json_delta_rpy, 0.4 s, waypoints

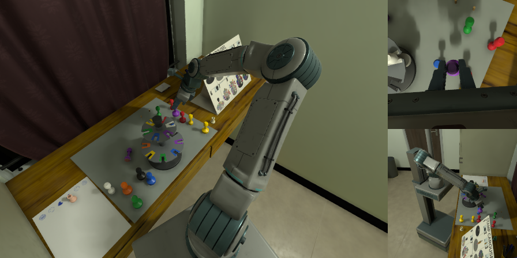R 577 -145 143, 33 37 -87, 75 -66 0, 20. Base. Camera -10 110 696, 56 -34 -75, -52 -85 0

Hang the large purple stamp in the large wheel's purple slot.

{"arm": {"position": {"x": -160.8, "y": 13.5, "z": -8.3}, "rotation": {"roll": 0.6, "pitch": 0.3, "yaw": 14.4}, "grip": 0.14}}
